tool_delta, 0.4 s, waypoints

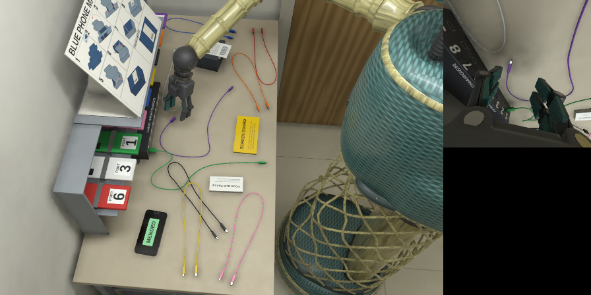R -168 1314 978, -18 95 -23, 78 0 -62, 66. Base. Camera 1396, 0 85 52, 100 0 0

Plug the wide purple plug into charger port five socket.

R489482521500499499500 B500500500
